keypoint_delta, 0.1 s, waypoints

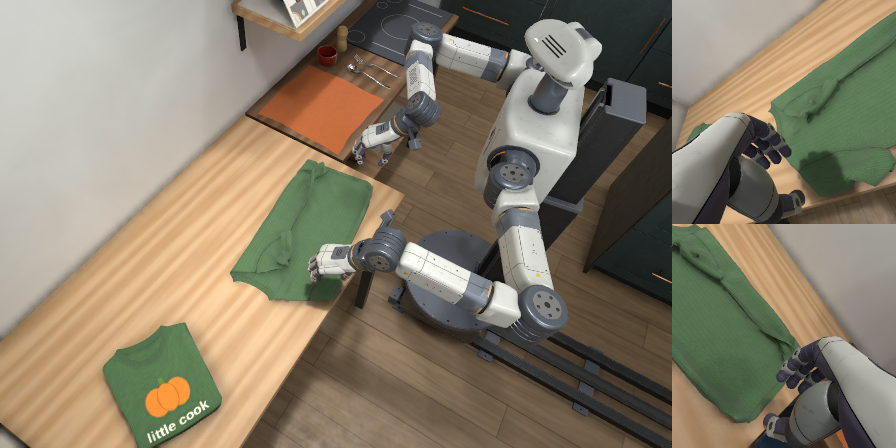R 169 991 889, -1 100 0, -100 -1 5, 38, tips 15 20 124, 21 73 126, 4 73 125, -13 73 121, -28 75 109. L 60 984 525, 0 100 0, 94 0 -34, 39, tips 15 -20 124, 21 -74 125, 4 -74 126, -12 -74 122, -27 -76 109. Base. Camera 1917, 6 83 56, 100 -7 0

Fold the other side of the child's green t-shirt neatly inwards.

R521527489507500499498501504t500500500i500500500m500500500r500499501l500500500 L508534495504501502494501500t500500500i500500500m500500500r500501500l500500500 B500500500
